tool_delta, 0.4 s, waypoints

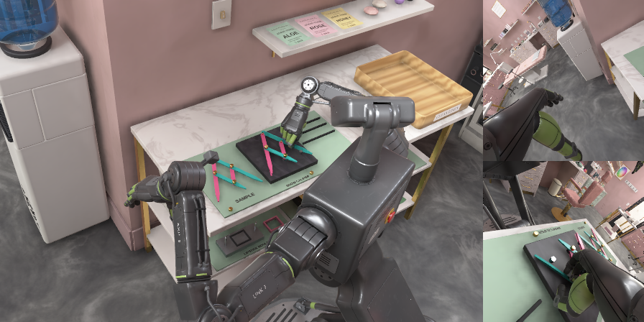R 282 1256 1421, 0 100 0, -51 0 -86, 11, tips 17 28 106, 18 66 108, 6 43 74, -10 40 66, -21 39 60. L -132 933 793, 0 100 0, 78 0 -62, 96, tips 15 12 123, 21 -106 124, 4 -106 125, -13 -107 122, -28 -104 102. Base. Camera 1289, 5 69 72, 100 -7 0

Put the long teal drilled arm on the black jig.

R500492502500500500499t500500501i500499500m500500500r500500500l500500500 L500500500500500500500 B500500500
